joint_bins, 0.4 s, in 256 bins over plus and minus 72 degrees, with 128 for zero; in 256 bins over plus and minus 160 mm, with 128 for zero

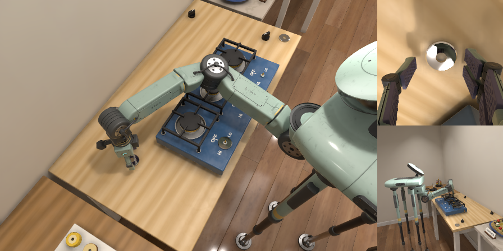R joints -9 105 -89 81 -75 94 32, 590 448 41, 0 -1 -100, 86 -52 0, 68. Torso joints 604. Base. Camera 138 553 983, 38 -32 -87, -65 -76 0

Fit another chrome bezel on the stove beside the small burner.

128 128 128 128 128 127 128 145 128 128 128 128
